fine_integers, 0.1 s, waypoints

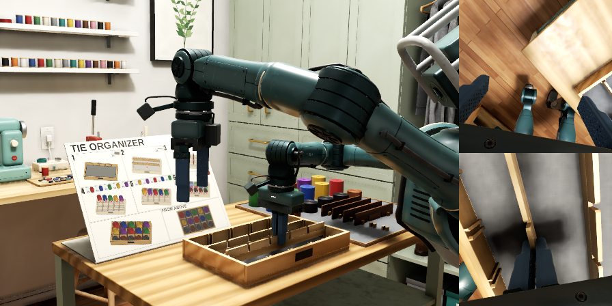R 414 -151 49, 0 0 -100, 81 -58 0, 4. L 533 183 242, 0 0 -100, 0 -100 0, 110. Base. Camera 289 1025 443, 21 -97 -16, -98 -21 2
41361,-15089,4869,-27936,-14304,34,406,53316,18255,24159,-31415,-21,-33,11000,0,0,0

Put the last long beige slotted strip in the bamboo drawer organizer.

41361,-15089,4069,-27878,-14269,-201,6,53288,18241,24093,-31415,-21,-32,11000,-27,-1,-1
